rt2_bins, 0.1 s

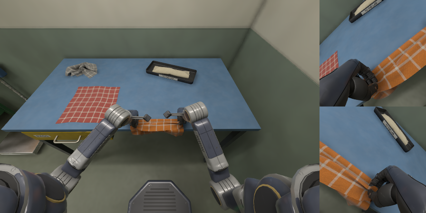R 446 -114 878, -14 0 -99, 99 3 -14, 0, tips 16 44 122, 20 58 125, 4 55 124, -12 52 122, -27 54 109. L 431 133 877, -14 0 -99, -99 4 14, 0, tips 16 -43 122, 20 -57 125, 4 -57 125, -12 -53 122, -27 -55 109. Base. Head 0 52. Camera 108 0 1463, 61 0 -79, 0 -100 0

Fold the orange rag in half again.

0 127 128 128 128 128 128 255 128 128 128 128 128 128 128 128 128 128 128 128 128 128 128 127 128 128 128 128 128 255 128 128 128 128 128 128 128 128 128 128 128 128 128 128 128 128 128 128 128 128
